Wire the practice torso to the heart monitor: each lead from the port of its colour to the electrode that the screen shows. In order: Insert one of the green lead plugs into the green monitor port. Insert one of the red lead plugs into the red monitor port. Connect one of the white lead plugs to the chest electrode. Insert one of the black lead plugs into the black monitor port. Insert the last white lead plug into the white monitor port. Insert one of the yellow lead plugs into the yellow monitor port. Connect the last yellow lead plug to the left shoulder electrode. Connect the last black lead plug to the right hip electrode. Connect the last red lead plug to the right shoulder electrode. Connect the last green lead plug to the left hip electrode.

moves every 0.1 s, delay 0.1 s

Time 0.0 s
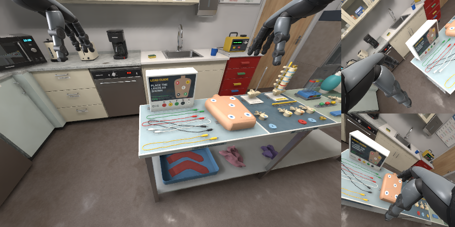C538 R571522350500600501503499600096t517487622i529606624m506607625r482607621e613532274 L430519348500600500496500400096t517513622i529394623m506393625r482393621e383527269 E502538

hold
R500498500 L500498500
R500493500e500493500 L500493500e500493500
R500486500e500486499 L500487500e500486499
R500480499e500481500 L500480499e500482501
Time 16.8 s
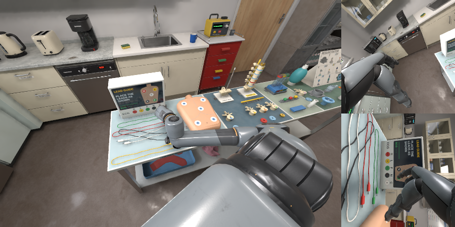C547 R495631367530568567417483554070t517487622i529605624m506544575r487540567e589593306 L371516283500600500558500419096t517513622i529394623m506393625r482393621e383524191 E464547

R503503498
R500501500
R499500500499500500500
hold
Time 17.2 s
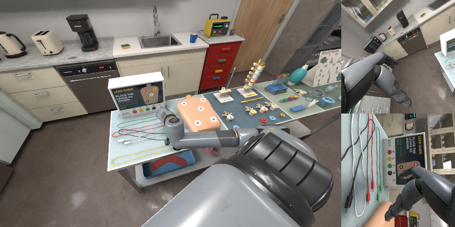C547 R496632366531568566419483556070t517487622i529605624m506544575r487540567e589593306 L371516283500600500558500419096t517513622i529394623m506393625r482393621e383524191 E464547

Rt500502500i500496501
R499502503t500507502i499488502
R498505508t500512502i499484499
R495509514t500513502i499487496
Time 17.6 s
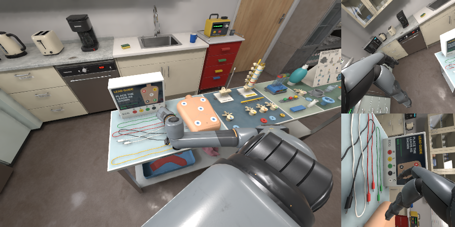C547 R496632367531569565419484556062t517491623i528596625m506544575r487540567e588593306 L371516283500600500558500419096t517513622i529394623m506393625r482393621e383524191 E464547

R493513519500499500500t500509500i499489489
R492515522i499489486
R493515523i499489489
R493515523500499501500t500502496i499490495
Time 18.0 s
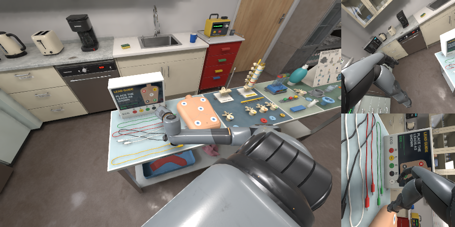C548 R493638376531569565418484556041t517503624i527578612m506544575r487540567e585596308 L371516283500600500558500419096t517513622i529394623m506393625r482393621e383524191 E464547

R492514522t500507490i499490499
R492514521t500512485i499489500
R492514519500499500500t500510487i500495500
R494513516t500509493i500496500e490501506
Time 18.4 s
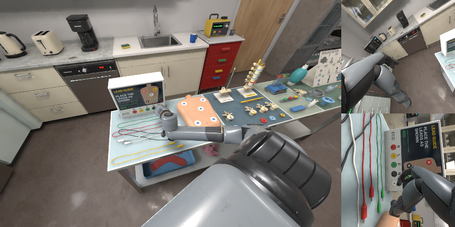C547 R490644385530569566418484555024t517513612i526565609m506544575r487540567e579599311 L371516283500600500558500419096t517513622i529394623m506393625r482393621e383524191 E464547

R495511513500499500500t500509498
R495510511500499501500t500512499
R495510510t500503499i500496498
R495510511500499500500t500499500i500500499
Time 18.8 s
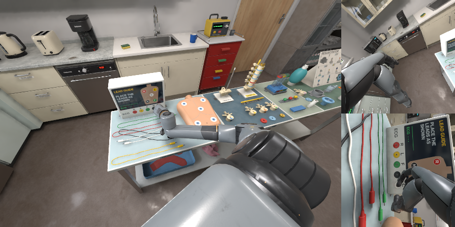C547 R487650391529569566418483554011t517525608i525563609m506544575r487540567e575600313 L371516283500600500558500419096t517513622i529394623m506393625r482393621e383524191 E464547

R495510511500499500500t500502500i500501500
R495510510
R496510509500499500500t500505500
R497508508t500505498i499495498m500500499r500500499
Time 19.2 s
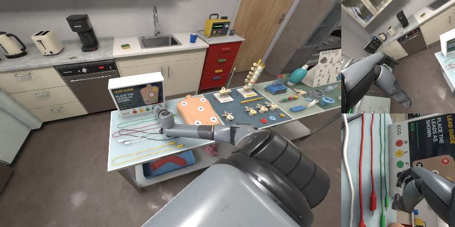C548 R485654395529569566417483553009t517527608i525563609m506544575r487540567e571602314 L371516283500600500558500419096t517513622i529394623m506393625r482393621e383524191 E464547

R498506506t500501500i500500501m500501500r500499500
R498506505t500502499i500498499m500500499r500500499
R499505504t500500501i500503501m500500501r500500501
R499505504
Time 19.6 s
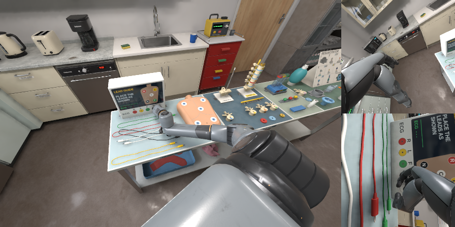C547 R484657398528569566417484553005t517530607i525561608m506544574r487540566e568603314 L371516283500600500558500419096t517513622i529394623m506393625r482393621e383524191 E464547

R499505503i500502501
R499504502
R500502502
R500501501
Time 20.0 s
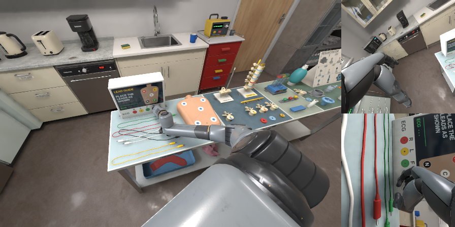C548 R484659399528569566417484553006t517530608i525563609m506544575r487540567e566604314 L371516283500600500558500419096t517513622i529394623m506393625r482393621e383524191 E464547

R500501501
R500501500
hold
hold
R500504502500499501500
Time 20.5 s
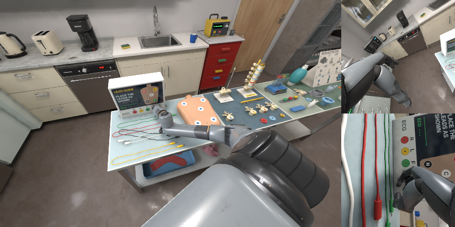C548 R484659400528569566417483553006t517530608i525563609m506544575r487540567e566604314 L371516283500600500558500419096t517513622i529394623m506393625r482393621e383524191 E464547

R501509503
R501511503
R500509503
R499506502
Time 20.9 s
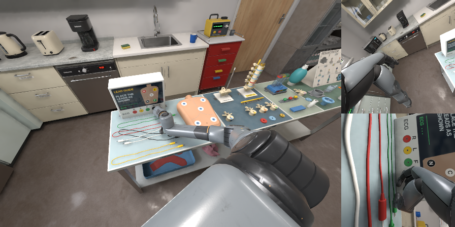C547 R484662401527570567416483552006t517530608i525563609m506544575r487540567e565605314 L371516283500600500558500419096t517513622i529394623m506393625r482393621e383524191 E464547

R501504500
R503502496
R505501493t500499500
R506500492
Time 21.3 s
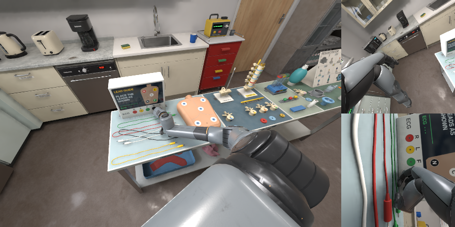C548 R484664401527570567416483552006t517530608i525563609m506544575r487540567e564605313 L371516283500600500558500419096t517513622i529394623m506393625r482393621e383524191 E464547

R507500491
R507500491
R506500491e509498498
R505501492e507498499
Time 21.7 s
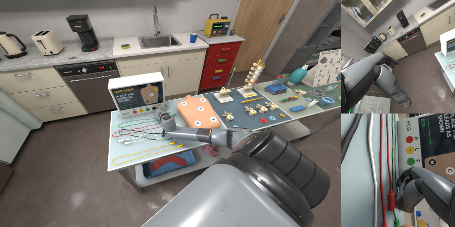C547 R487664397527570567416483552007t517530608i525563609m506544575r487540567e568605311 L371516283500600500558500419096t517513622i529394623m506393625r482393621e383524191 E464547

R504500495
R502495498
R502490502500501500500
R505486506500506500500
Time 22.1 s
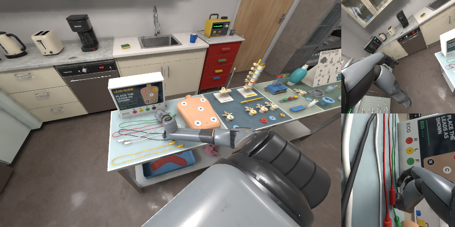C547 R488663394527570567416483552007t517530608i525563609m506544575r487540567e571604311 L371516283500600500558500419096t517513622i529394623m506393625r482393621e383524191 E464547

R508486508500512500500
R510490510500516500500
R509495510500515499500
R505499506500510499500
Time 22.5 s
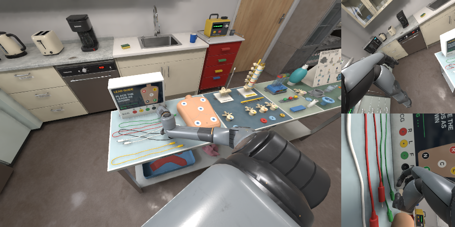C547 R492658398538570561427483566007t517529608i525563609m506544575r487540567e567605312 L371516283500600500558500419096t517513622i529394623m506393625r482393621e383524191 E464547

R503502502500505500500
hold
hold
hold
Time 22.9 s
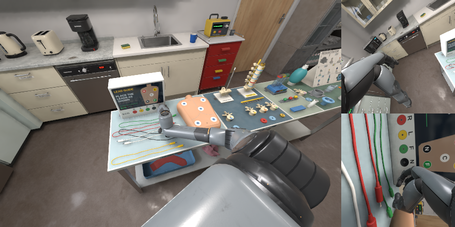C548 R494658399542570558432483571007t517529608i525563609m506544575r487540567e566606312 L371516283500600500558500419096t517513622i529394623m506393625r482393621e383524191 E464547

hold
R500501501500501500500t500499500i500501500
R500504503501505500500
R501507505501509499500t500499500i500501500
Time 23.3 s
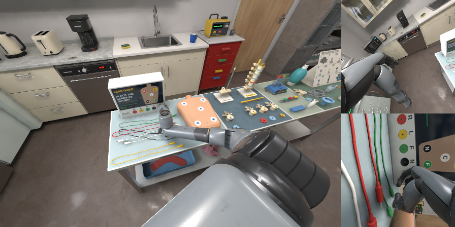C547 R494659399543570557433483572008t517529608i525563609m506544575r487540567e566606312 L371516283500600500558500419096t517513622i529394623m506393625r482393621e383524191 E464547

R501509504500510499500
R501510504500508500500
R500508502500505500500
R500506500
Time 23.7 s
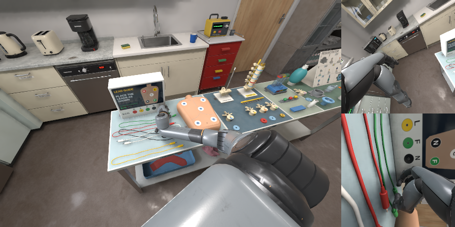C548 R495663401550569552442483580009t517529608i526564609m506544575r487540567e559609312 L371516283500600500558500419096t517513622i529394623m506393625r482393621e383524191 E464547

R500505500
R500504500t500503500i500497500
R500503500t500505500i499495500
hold
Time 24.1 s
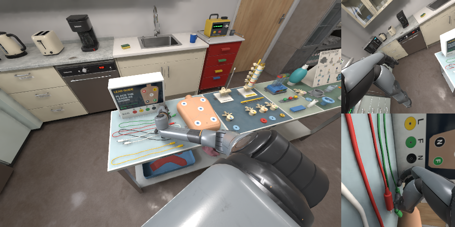C547 R494664401551569551443483580007t517530608i525563609m506544575r487540567e557610312 L371516283500600500558500419096t517513622i529394623m506393625r482393621e383524191 E464547

Ri500495500
Ri500495500
Rt501502500i500495500
Rt501501499i500497499m500500499r500500499
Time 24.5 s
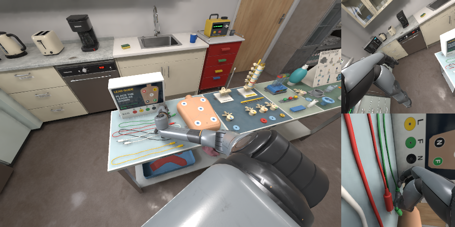C547 R494664401551569551443483580001t517533608i525558609m506544575r487540567e557610312 L371516283500600500558500419096t517513622i529394623m506393625r482393621e383524191 E464547

R502504499t501507496i499492496m500500497r500500497
Rt502513494i499488493
Rt502514493i499487493m500500497r500500497
R501504500m500500497r500500497
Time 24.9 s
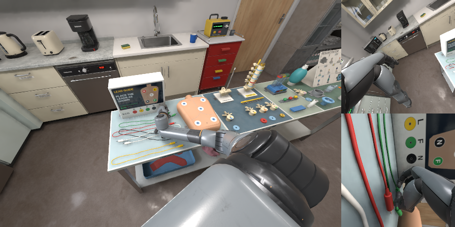C547 R494664401551569551443483580000t516534607i525557608m506544573r487540564e557610312 L371516283500600500558500419096t517513622i529394623m506393625r482393621e383524191 E464547

Rm500500497r500500497
Rm500500497r500500497
Rm500500497r500500497
hold
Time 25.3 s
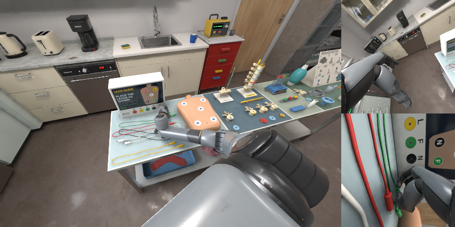C547 R494664401551569551443482580000t515534607i525557608m506544569r487540561e557610312 L371516283500600500558500419096t517513622i529394623m506393625r482393621e383524192 E464547

R500500501500500500500t505516492i499485491m500500497r500501498
R501498500t505519489i498482488m500500497r500501498
R501495499500499499500t506520489i499481487m500500497
R500487496500495499500t505517491i499484490m500501498r500501498
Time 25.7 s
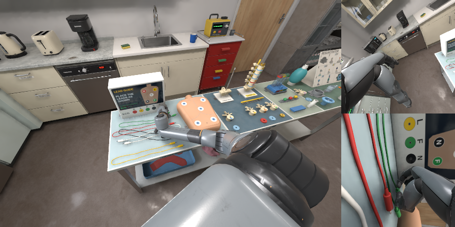C548 R494664401551569551443483580000t514534607i525556609m506544565r487541558e557610311 L371516283500600500558500419096t517513622i529394623m506393625r482393621e383524191 E464547

R498480492499491499500t505513494i499488493m500501498
R496476488499486498500t504510495i499490494r500501499
R493474486498482497500r500501499
R489478486498481497500t504511495i499489494r500501500
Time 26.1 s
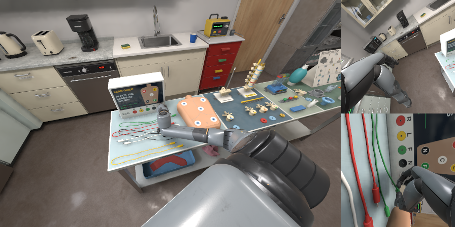C547 R493655397544568558430485570000t515534608i525556609m506545563r486542556e565607312 L371516283500600500558500419096t517513622i529394623m506393625r482393621e383524191 E464547

R483482487498481497500t504513493i499487492
R475488488498481497500t504513494i499488493
R468491489498481497500t504511495i499489494e499489512
R466493489498481498500t504510495i499490494e495489514
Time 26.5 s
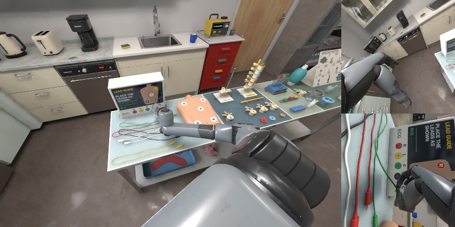C547 R483648392529569567413491548000t514534608i525556609m506545563r486543556e571601314 L371516283500600500558500419096t517513622i529394623m506393625r482393621e383524191 E464547

R467494490498481498500t504512494i499488493e494489514
R471498493498481497500t505515493i499486491m500500501
R476502496498481497500t505517491i499485489
R483507500498481498500t506518490i499483488
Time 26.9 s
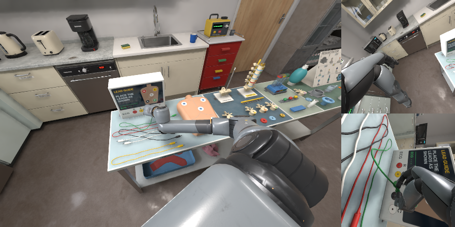C547 R469647389513569571402496521000t514534608i525556610m506545563r486543556e569597320 L371516283500600500558500419096t517513622i529394623m506393625r482393621e383524191 E464547

R489511503498481498500t506520488i499481486
R491513505498482498500t506521488
R493511506498484498500
R495508506499490499500t507521488
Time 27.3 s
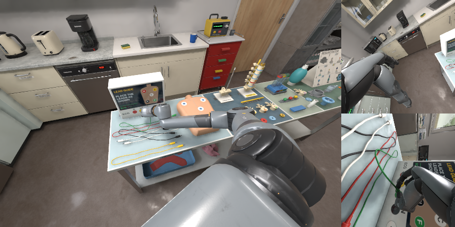C548 R463651390496571570400500494000t513535607i525556610m506545564r486543556e567591325 L371516283500600500558500419096t517513622i529394623m506393625r482393621e383524191 E464547

R497504505499496499500
R498502502499498500500t508519490i499482487
R500500502t507515492i499485490m500500499r500500499
Rt506510495i499489493m500500498
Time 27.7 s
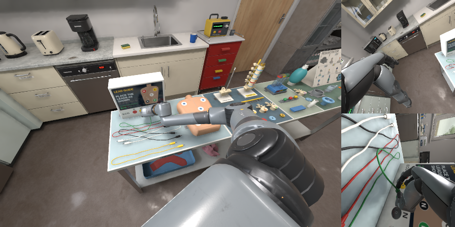C548 R462653392492572569401501487000t513535607i525556610m506545564r486543556e566588328 L371516283500600500558500419096t517513622i529394623m506393625r482393621e383524191 E464547

Rt506509495i499490493m500500499
hold
Rt505510495m500500501r500500501
hold
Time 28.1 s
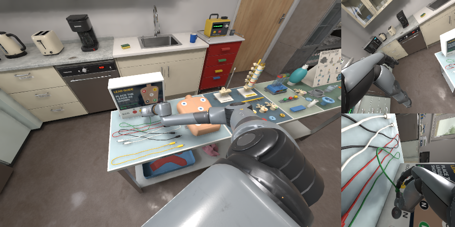C548 R462653392492572569401501487000t515534608i525556609m506545562r486543555e565588328 L371516283500600500558500419096t517513622i529394623m506393625r482393621e383524191 E464547

R500500500
R498501502501501500500
R497502504
R497502505
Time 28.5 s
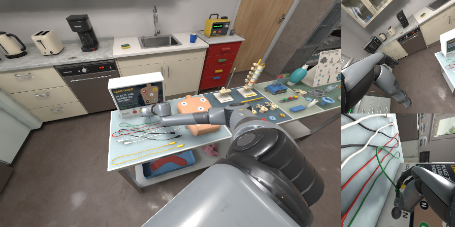C547 R462653392492571570401501488000t515534608i525556609m506545563r486543556e565588328 L371516283500600500558500419096t517513622i529394623m506393625r482393621e383524191 E464547

R498501506
R499500505
R499500504
R499500504
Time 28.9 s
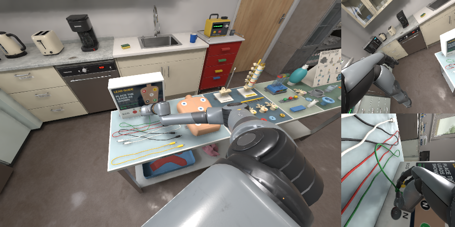C547 R461654395492571570401501488000t516534608i525556609m506545563r486543556e563589328 L371516283500600500558500419096t517513622i529394623m506393625r482393621e383524191 E464547

Rt503512495
Rt503514493i499488492
Rt503516492i499486491
Rt504518490i499484489
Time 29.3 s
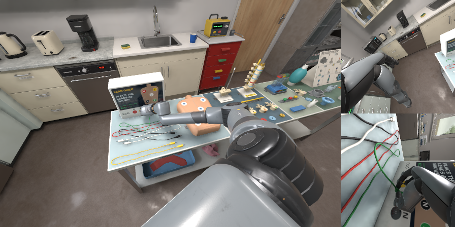C547 R461654395492571570401501488000t516534608i525556609m506545563r486543556e562589329 L371516283500600500558500419096t517513622i529394623m506393625r482393621e383524191 E464547

Rt504520489i499482488
Rt505523487i499479485
R499500505t505524485i498478483
R498500508t505525485
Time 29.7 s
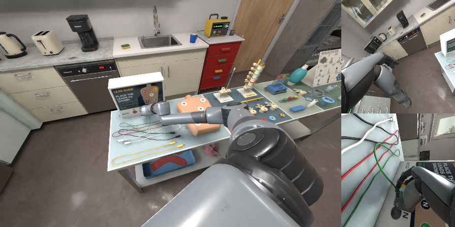C547 R461654395492571570401501488000t516534608i525556609m506545563r486543556e562589329 L371516283500600500558500419096t517513622i529394623m506393625r482393621e383524191 E464547

R497499510
R498500508
R499501508
R499501508
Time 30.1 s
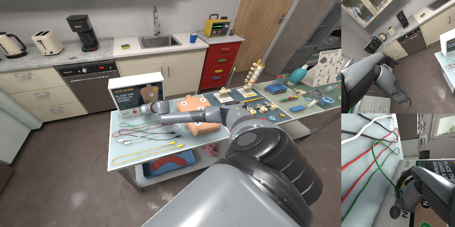C547 R460654398492571570401501488000t513534608i525556609m506545563r486543556e561588330 L371516283500600500558500419096t517513622i529394623m506393625r482393621e383524192 E464547

R499500509
R498501510
R498501510
R499502508
